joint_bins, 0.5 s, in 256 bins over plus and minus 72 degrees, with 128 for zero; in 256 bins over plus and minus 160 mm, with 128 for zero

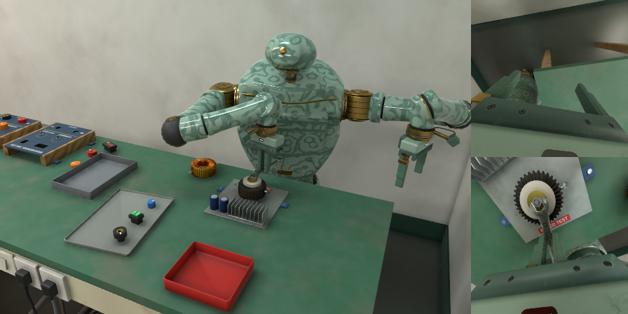R joints 111 23 -72 129 -132 134 88, 420 -66 83, 0 -1 -100, -51 -86 0, 13. L joints 125 73 -78 116 -129 136 -134, 500 358 135, 1 -1 -100, 79 -61 1, 110. Torso joints 73. Base. Camera 1553 11 694, -88 -13 -45, -15 99 0

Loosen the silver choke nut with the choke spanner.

129 130 127 128 129 127 123 0 128 128 128 128 128 128 128 255 128 128 128 128
